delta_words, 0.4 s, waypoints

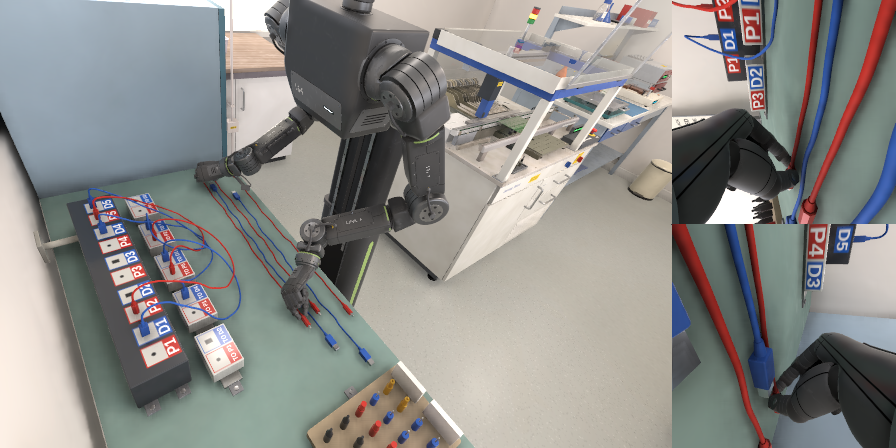R -328 733 1004, -49 67 56, -79 -7 -61, 0, tips 11 30 104, 14 46 106, 6 36 56, -8 34 50, -18 34 45. L 49 733 512, 42 67 -62, 79 7 61, 0, tips 11 -31 104, 13 -47 106, 6 -37 54, -8 -33 50, -18 -34 45. Base. Camera 743, 12 64 76, 98 -18 0

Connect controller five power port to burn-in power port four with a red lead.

R right 1 up 12 near 2 tipnear 1 cw 1 tipright 1t502509497i502490496m500501497r500501497l500501498 L left 4 up 17 away 2 tipaway 2 tipleft 2t502490496i502513495m500499499r500499498l500499499 B500500500
